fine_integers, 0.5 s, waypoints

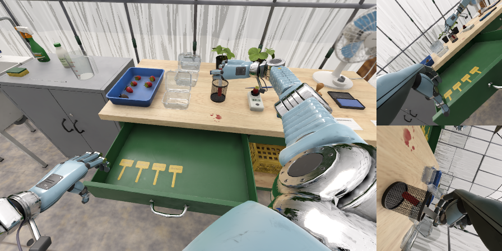R 584 -619 292, 80 -46 -37, 50 87 0, 11, tips 16 74 126, 26 101 127, 7 101 127, -10 65 58, -22 63 51. L 437 47 203, 5 -7 -100, -61 79 -9, 80, tips 16 -41 127, 24 -137 127, 6 -137 127, -11 -138 122, -28 -141 106. Camera 95 -49 670, 56 -42 -71, -60 -80 0
58386,-61917,29182,5066,19046,-3422,1086,1636,7363,12599,2620,10087,12720,720,10111,12711,-1010,6476,5776,-2159,6283,5102,43714,4723,20334,-10123,29419,-1304,7982,1633,-4055,12734,2445,-13690,12726,609,-13685,12729,-1143,-13798,12244,-2750,-14071,10609

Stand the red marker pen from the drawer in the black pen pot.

58253,-61748,27617,5067,19075,-3429,0,1793,8681,12088,2446,9234,12502,667,9330,12446,-1057,6533,5760,-2123,6187,5133,43713,4727,20328,-10124,29423,-1306,7942,1622,-4103,12750,2432,-13630,12736,606,-13708,12729,-1142,-13820,12241,-2762,-14132,10575
